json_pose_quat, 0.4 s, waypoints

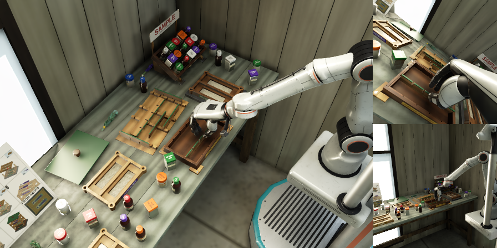R 552 296 73, 10 2 -100, 98 20 10, 13, tips 21 49 177, 34 83 178, 9 84 178, -14 58 91, -31 57 82. Base. Camera -30 1010 1288, 43 -45 -78, -74 -68 -1
{"arm": {"position": [0.552, 0.296, 0.073], "rotation": [0.032, 0.632, 0.773, 0.039], "gripper": 0.013, "thumb": [0.021, 0.049, 0.177], "index": [0.034, 0.083, 0.178], "middle": [0.009, 0.084, 0.178], "ring": [-0.014, 0.058, 0.091], "little": [-0.031, 0.057, 0.082]}, "base": [0.000, 0.000, 0.000]}

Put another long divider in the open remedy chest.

{"arm": {"position": [0.551, 0.296, 0.141], "rotation": [0.031, 0.632, 0.774, 0.037], "thumb": [0.021, 0.048, 0.177], "middle": [0.008, 0.083, 0.178], "ring": [-0.014, 0.058, 0.093], "little": [-0.030, 0.056, 0.084]}}
